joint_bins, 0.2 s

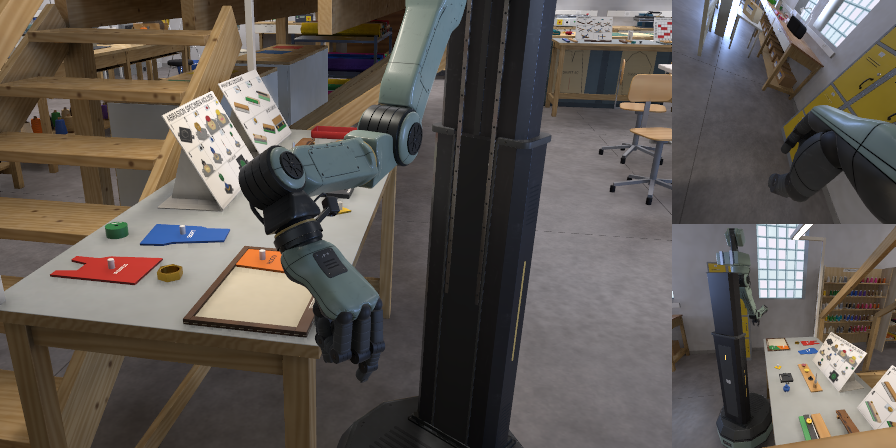R joints -13 30 68 37 -86 -75, 635 260 121, 3 2 -100, 2 100 2, 24, tips 20 27 148, 20 86 150, 8 52 89, -13 48 79. Torso joints 817. Base. Camera 1136 734 585, -66 -65 -36, -70 71 0

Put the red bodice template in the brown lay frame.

128 129 127 128 128 127 52 128 128 128 128 128 128 128 128 128 128 128 128 128 128 128 107
